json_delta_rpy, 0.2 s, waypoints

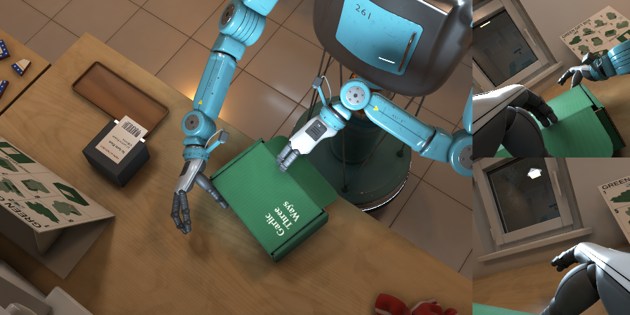R 688 -90 65, 35 84 -42, 93 -24 28, 96, tips 13 -10 123, 21 106 124, 4 106 126. L 467 -11 106, 33 -22 -92, -94 4 -34, 54, tips 3 -2 123, 21 -68 124, 4 -73 121. Base. Camera 991 265 1382, -32 -27 -91, -60 80 -2

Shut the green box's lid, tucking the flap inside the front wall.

{"right": {"position": {"x": -5.9, "y": 11.4, "z": -2.0}, "rotation": {"roll": 0.5, "pitch": 0.8, "yaw": -0.9}, "thumb": {"thumb_x": 18.5, "thumb_y": -32.3, "thumb_z": -18.1}, "index": {"index_x": 0.1, "index_y": 0.2, "index_z": -0.7}, "middle": {"middle_x": 0.1, "middle_y": 0.2, "middle_z": 0.0}}, "left": {"position": {"x": 4.0, "y": -2.0, "z": -24.0}, "rotation": {"roll": -0.4, "pitch": 2.3, "yaw": -0.3}, "grip": 0.41, "thumb": {"thumb_x": 12.9, "thumb_y": -43.2, "thumb_z": -5.4}, "index": {"index_x": 0.0, "index_y": 6.2, "index_z": -1.0}, "middle": {"middle_x": 0.5, "middle_y": -2.1, "middle_z": 2.1}}, "base": {"forward": 0.3, "left": 0.1, "turn_left": 0.0}}
